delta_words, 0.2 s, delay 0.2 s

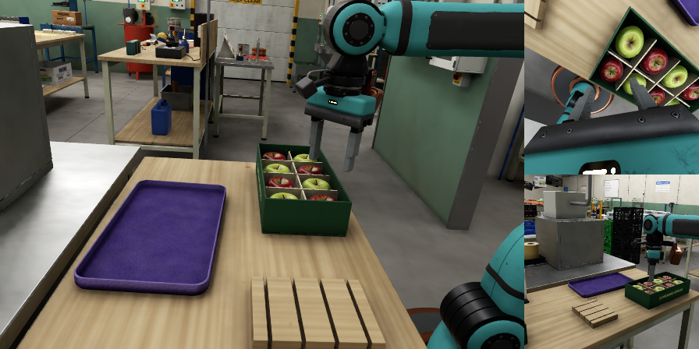R 145 237 665, 0 100 1, -75 -1 66, 62. Camera 1238, 3 39 92, 100 -8 0

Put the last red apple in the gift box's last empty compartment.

R up 81 tipaway 0 open 47
